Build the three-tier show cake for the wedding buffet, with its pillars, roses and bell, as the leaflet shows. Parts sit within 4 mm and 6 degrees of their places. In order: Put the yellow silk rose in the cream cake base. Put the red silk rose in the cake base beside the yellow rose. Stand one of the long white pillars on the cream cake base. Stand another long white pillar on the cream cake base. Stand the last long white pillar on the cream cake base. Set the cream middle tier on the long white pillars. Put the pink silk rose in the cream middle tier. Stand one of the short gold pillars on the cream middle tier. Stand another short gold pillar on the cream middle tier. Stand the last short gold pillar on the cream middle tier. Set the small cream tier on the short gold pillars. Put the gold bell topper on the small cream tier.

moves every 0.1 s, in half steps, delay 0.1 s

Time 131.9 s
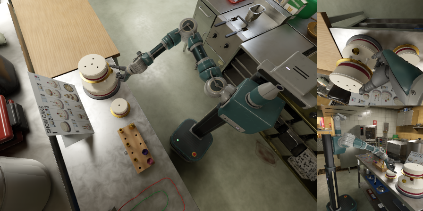C566 R446700396402516515516599500072t515488623i515606624m506544579r490540566l479539560e553635422

hold
hold
Rm500500499
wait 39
R508496494496502502500
R517492485490508503500
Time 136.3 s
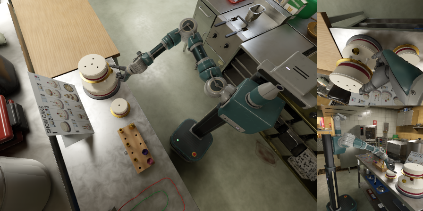C566 R446700396402516515516599500072t515487623i515606624m506544574r490540566l479539560e553635422

R528488471484514503500
R535486458480518505500
R539486448476522505500e505518506
R542484440474524506500t500508502i499491502e501528506
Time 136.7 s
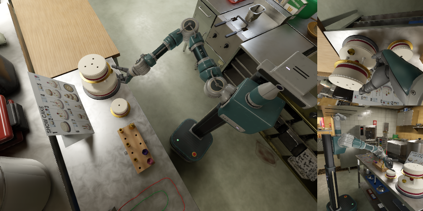C566 R451698391404515522513598488072t515487623i515606624m506544574r490540566l479539560e556636423

R543486433472524507500t500514502i499486502
R542486426471524505500t500516501i500483501
R542486422471524505500t500512500i500488500
R541488418471524505500t500510500i500489500e465524488
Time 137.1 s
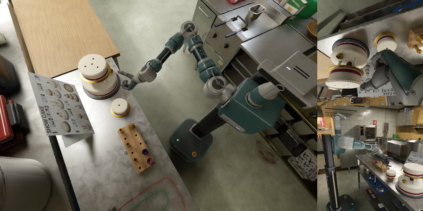C566 R460695377408517536505594466053t515500625i515592626m506544574r490540566l479539560e554641423

R540490416471524505500t500512500i500488500e456532481
R539490415471522505500t500505500i500497500
R539492415471522505500t501514499i501488499m500500498r500500498l500500498
R539494415473524504500t500501500i500497500m500499500r500499500l501500500
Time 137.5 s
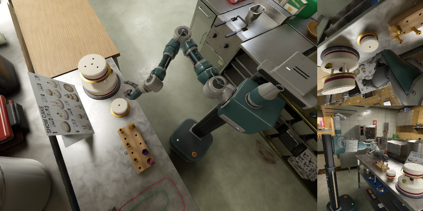C566 R470693358416524548492583444035t515512625i515580625m506544574r490540566l479539560e542647418

R536494414471524505500t500503500m500500501r500500501
R534496415471524505500t500504500i500495500m500500501r500500501l500500501
R535498416470524503500t500501500i500501500
R535498416470522503500
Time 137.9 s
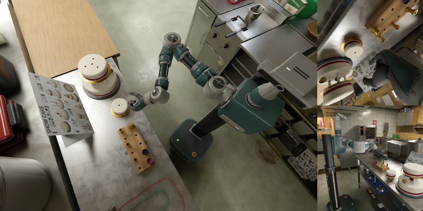C566 R478692340425533557478569431025t515518624i515573625m506543574r490540566l479539560e527651406

R533500417470522503500
R531502421470524503500
R530502424470524503500
R529504426470522503500
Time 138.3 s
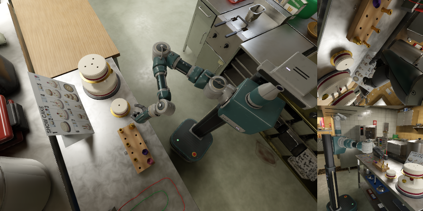C566 R484693324433544560466553423027t515517624i515576625m506544574r490540566l478539560e517654394

R529506431470522503500e463508433
R528508433470522503500e469506435
R526506434470522503500
R525508437470522501500
